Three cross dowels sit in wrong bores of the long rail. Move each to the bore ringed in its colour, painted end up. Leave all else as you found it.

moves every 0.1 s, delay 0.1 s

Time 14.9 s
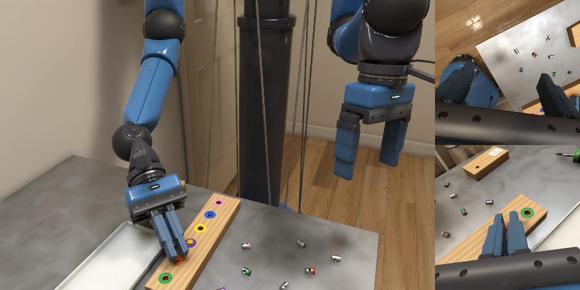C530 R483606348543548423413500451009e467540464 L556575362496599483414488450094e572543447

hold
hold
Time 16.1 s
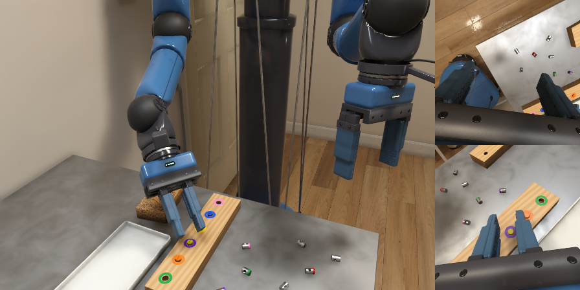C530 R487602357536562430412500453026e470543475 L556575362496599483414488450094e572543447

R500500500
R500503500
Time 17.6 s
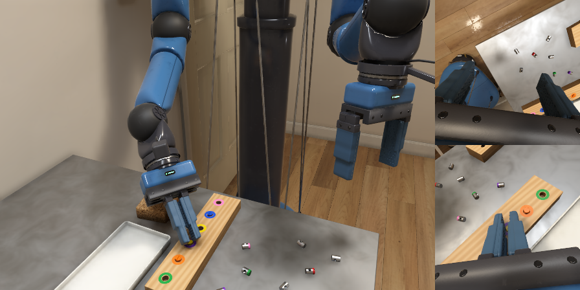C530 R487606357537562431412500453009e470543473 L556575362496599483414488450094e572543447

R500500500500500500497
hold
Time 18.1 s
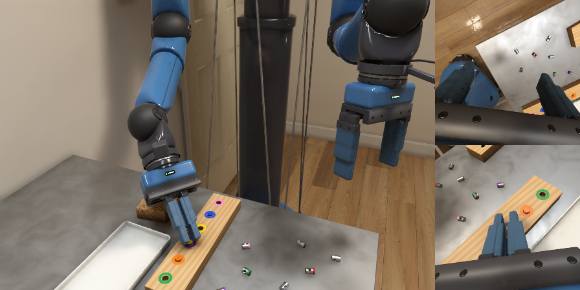C530 R487606357537562431412500453009e470543473 L556575362496599483414488450094e572543447

R500491500
R501490501
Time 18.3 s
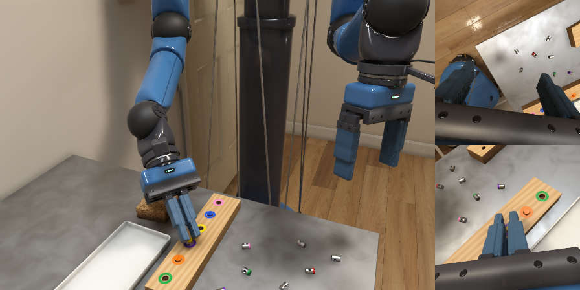C530 R487605357537562431412500453009e470543474 L556575362496599483414488450094e572543447

R503490506
R505492511
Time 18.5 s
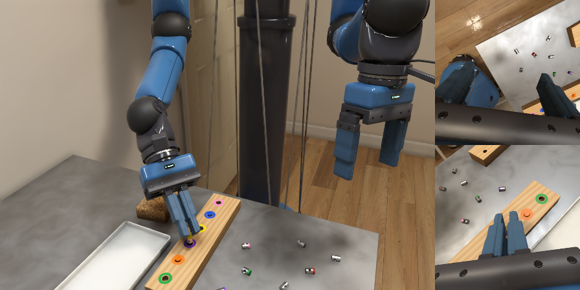C530 R487602358537562431412500453009e470543474 L556575362496599483414488450094e572543447

R507497516
R509501519
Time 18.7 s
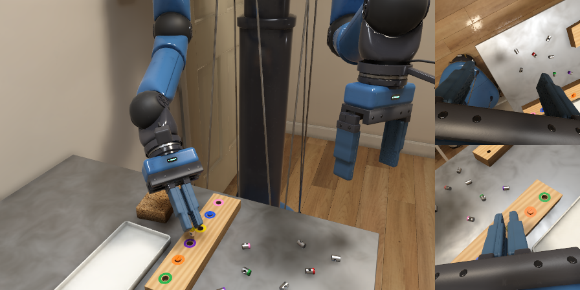C530 R488601360537562431412500453009e470544478 L556575362496599483414488450094e572543447

R507503516
R504505509
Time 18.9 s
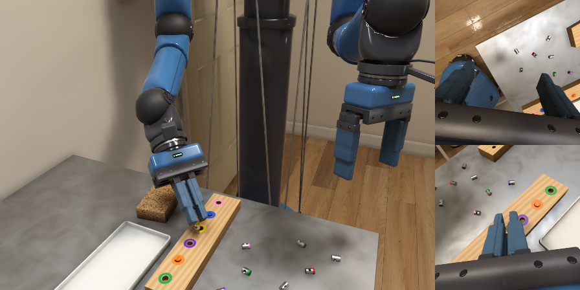C530 R490602365537562431412500453009e471544482 L556575362496599483414488450094e572543447

R502504504
hold
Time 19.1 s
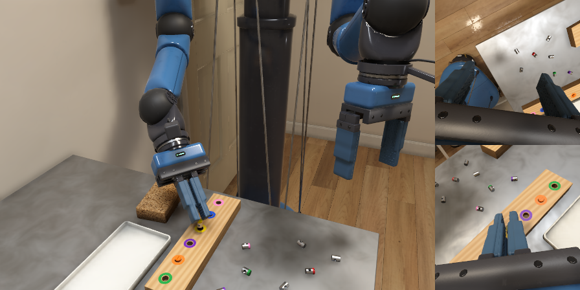C530 R491603366537562431412500453009e471545484 L556575362496599483414488450094e572543447

hold
hold
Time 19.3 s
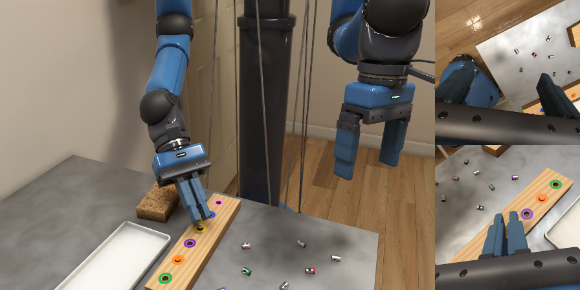C530 R491603366537562431412500453009e471545484 L556575362496599483414488450094e572543447

R500500500
R499502500
R499503500
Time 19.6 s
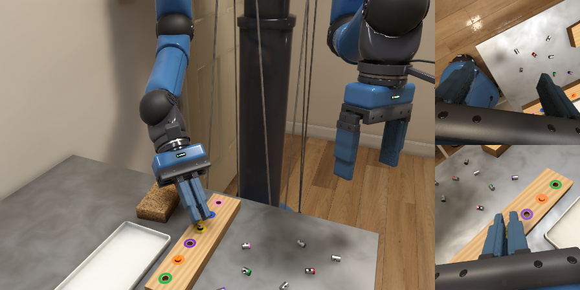C530 R491603366537562431412500453009e471545484 L556575362496599483414488450094e572543447

R500504500
R500505500
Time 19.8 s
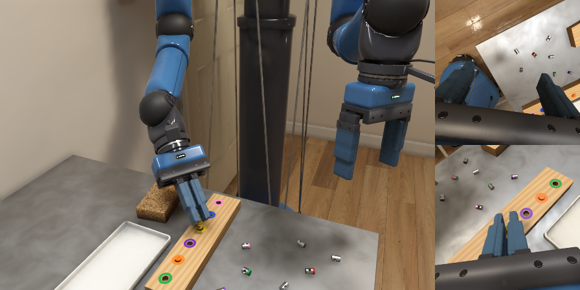C530 R491604366537562431412500453009e471545484 L556575362496599483414488450094e572543447

R500506500
R500504500
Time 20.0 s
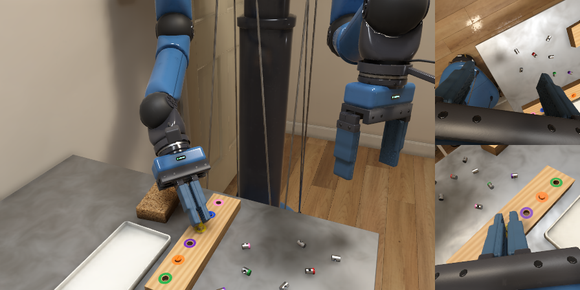C530 R491605366537562431412500453009e471545483 L556575362496599483414488450094e572543447

R500503500
hold
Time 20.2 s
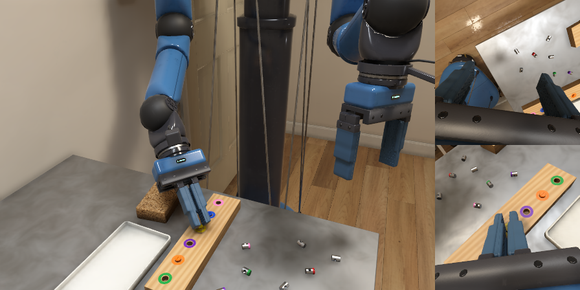C530 R491606366537562431412500453009e471545483 L556575362496599483414488450094e572543447

hold
hold
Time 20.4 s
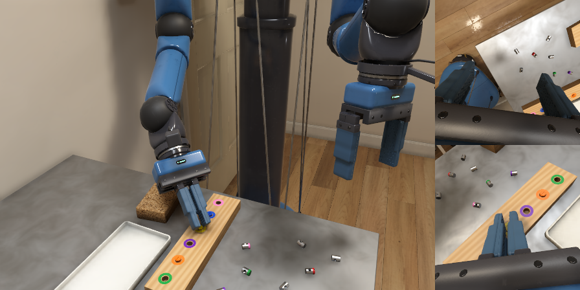C530 R491606366537562431412500453009e471544483 L556575362496599483414488450094e572543447

R500500501500500500517
hold
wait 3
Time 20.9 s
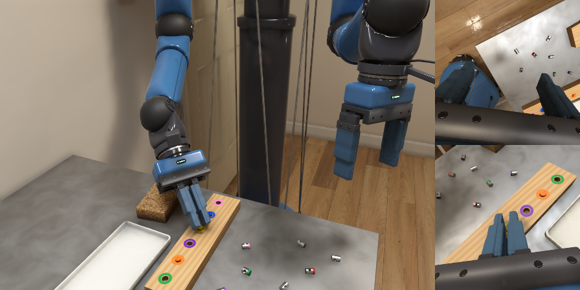C530 R491606366537562431412500453009e471545483 L556575362496599483414488450094e572543447

hold
hold
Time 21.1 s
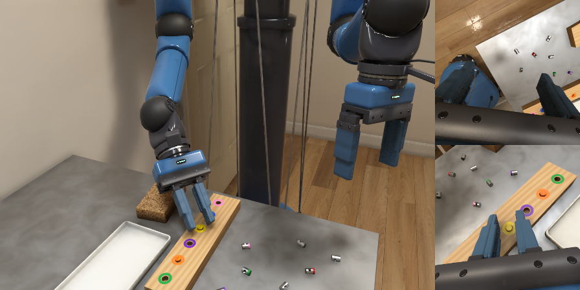C530 R491606366537562431412500453026e471545483 L556575362496599483414488450094e572543447

hold
R500497500
R500492501
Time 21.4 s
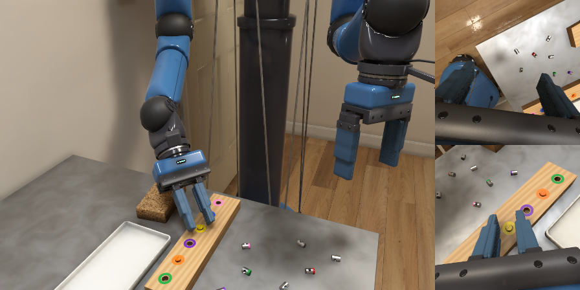C530 R491606366537562431412500453026e471545483 L556575362496599483414488450094e572543447

R498486504500500500534
R496479508
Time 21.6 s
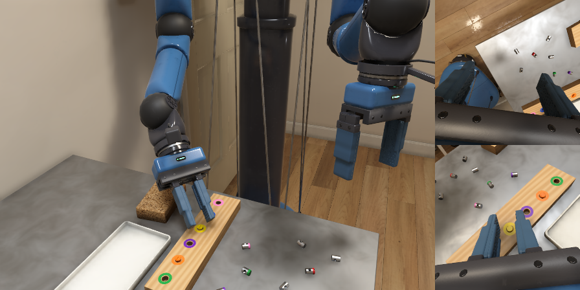C530 R491604367537562431412500453026e471545484 L556575362496599483414488450094e572543447

R493474514
R489470522
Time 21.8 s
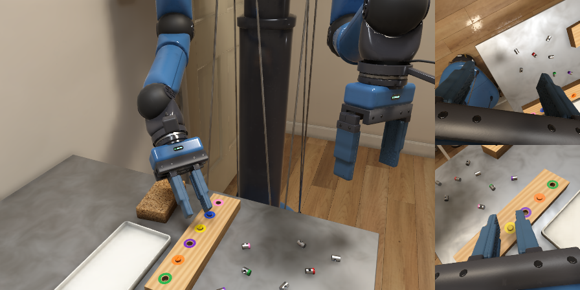C530 R490599369537562431412500453026e471545487 L556575362496599483414488450094e572543447

R487470525
R488472524
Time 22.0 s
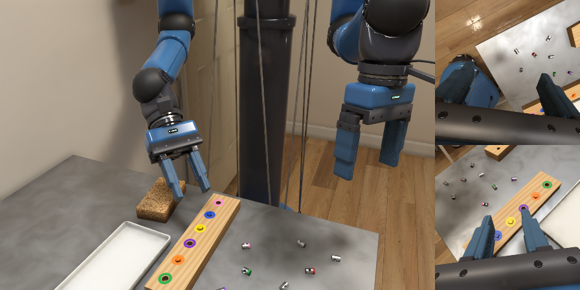C530 R487592374537562431412500453049e471545493 L556575362496599483414488450094e572543447

R490477520
R492483515
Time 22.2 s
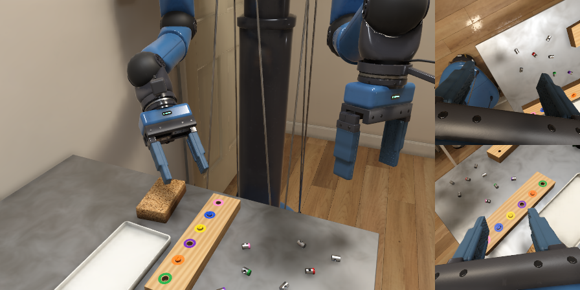C530 R484586380536562431412500453060e471545498 L556575362496599483414488450094e572543447

R495490509
R498496504
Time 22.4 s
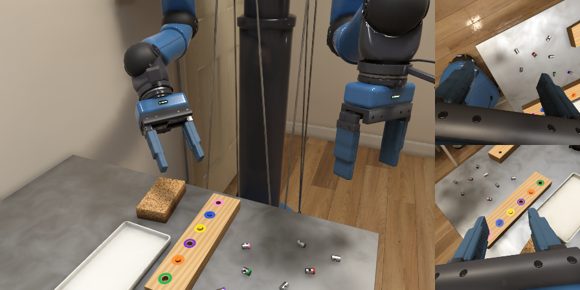C530 R482583383537562431412500453060e472544502 L556575362496599483414488450094e572543447

R500499501
hold
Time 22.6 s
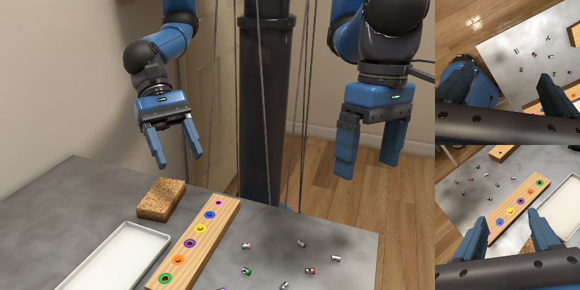C530 R482583383537562431412500453060e472544503 L556575362496599483414488450094e572543447

hold
hold
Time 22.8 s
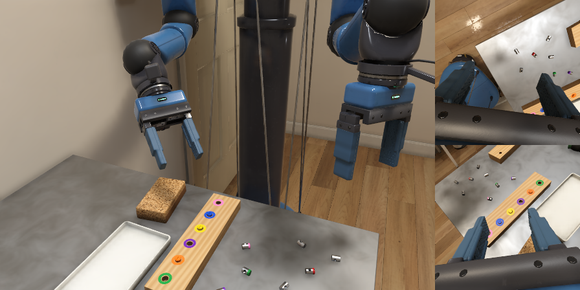C530 R482582383537562431412500453060e472544503 L556575362496599483414488450094e572543446

hold
hold
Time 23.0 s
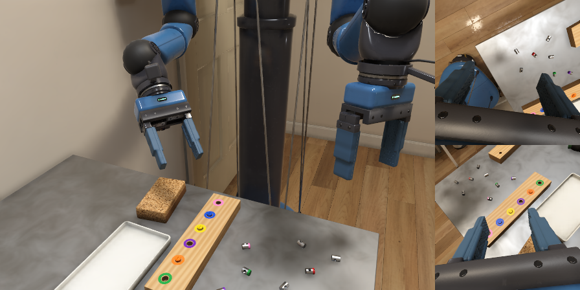C530 R482582383537562431412500453060e472544503 L556575362496599483414488450094e572543446

hold
hold
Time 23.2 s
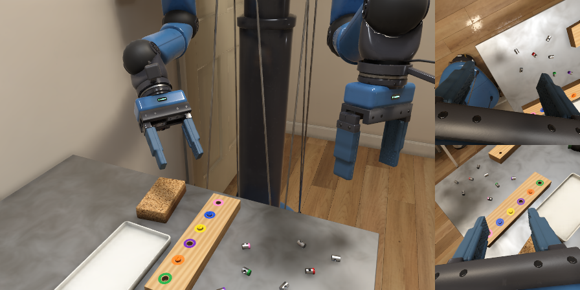C530 R482582383537562431412500453060e472544503 L556575362496599483414488450094e572543446

done
